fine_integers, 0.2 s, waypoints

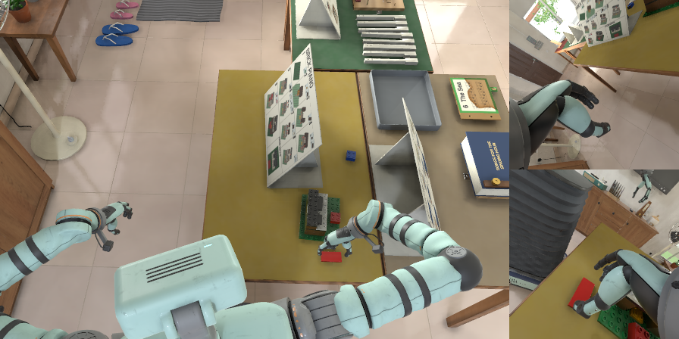R 283 -387 830, -25 7 -97, 26 97 0, 46, tips 13 -1 102, 13 79 103, 5 37 62. L 447 201 959, 0 0 -100, -82 57 0, 39, tips 12 -13 104, 18 -65 105, 3 -65 105. Base. Camera -76 -69 2014, 50 -10 -86, -20 -98 0
28270,-38652,82977,-3766,-28605,-512,4585,1285,-54,10220,1318,7915,10337,479,3667,6242,44710,20087,95897,14488,-27861,31,3870,1241,-1346,10409,1777,-6460,10496,323,-6492,10513,0,0,0

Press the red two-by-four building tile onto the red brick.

28530,-38828,82231,-3384,-28595,-470,4625,1222,-56,10242,1319,7915,10335,478,3665,6232,44726,20092,95886,14487,-27861,44,3917,1257,-1316,10409,1777,-6514,10495,319,-6565,10544,1,-8,-1
